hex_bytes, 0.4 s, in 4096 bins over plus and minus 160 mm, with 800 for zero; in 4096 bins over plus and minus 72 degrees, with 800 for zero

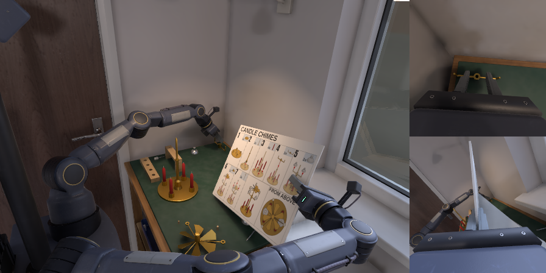R 260 443 632, -27 -1 96, 84 49 24, 3. L 86 650 1297, 54 80 27, 44 0 -90, 38. Base. Camera 717, 1 44 90, 100 -2 0

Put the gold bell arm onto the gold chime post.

800800800800800800FFF729808919800800800A87800800800
